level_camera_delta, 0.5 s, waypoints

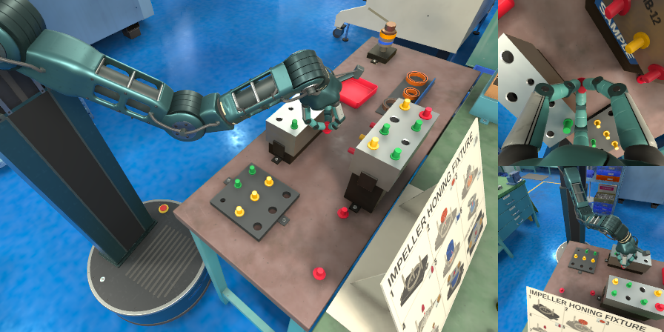R 175 548 574, 30 95 6, -29 15 -95, 7, tips 0 -10 151, 11 6 152, -12 7 151. Base. Camera 693, -4 78 63, 100 5 0

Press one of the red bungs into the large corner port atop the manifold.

R515466615499508508515t500524484i470482475m530482475
